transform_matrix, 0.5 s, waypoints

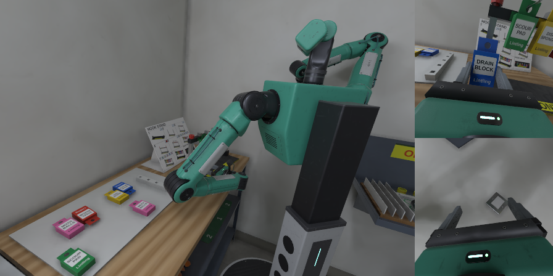R 361 -285 552, 25 -78 -58, 25 63 -74, 110. L 324 326 117, 72 70 5, 70 -72 3, 55. Base. Camera -608 605 608, 91 -27 -31, -25 -96 9
right matrix: -0.934 0.254 0.252 0.361 -0.040 0.627 -0.778 -0.285 -0.356 -0.736 -0.576 0.552; gripper: 0.110
left matrix: -0.053 0.695 0.717 0.324 -0.016 -0.718 0.695 0.326 0.998 0.025 0.049 0.117; gripper: 0.055
base: 0.000 0.000 0.000

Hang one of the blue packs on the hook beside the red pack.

right matrix: -0.933 0.254 0.253 0.362 -0.040 0.627 -0.778 -0.287 -0.356 -0.737 -0.575 0.551
left matrix: -0.217 0.672 0.708 0.404 -0.187 -0.740 0.646 0.172 0.958 0.008 0.286 0.147; gripper: 0.053
